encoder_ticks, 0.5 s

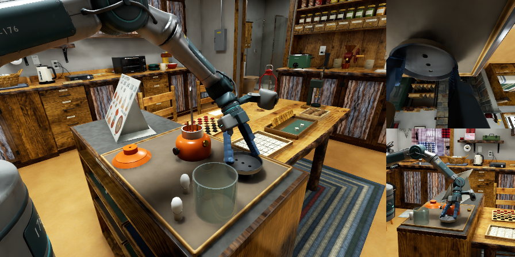R joints -1 67 64 -45 56 133, 746 -132 63, 5 -59 -81, 97 -17 18, 83. Torso joints 289. Camera 251 -470 388, 56 74 -37, 79 -61 -5
2034,2807,2773,1533,2690,3560,83,289

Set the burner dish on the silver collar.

2006,2700,2812,1567,2755,3517,86,289
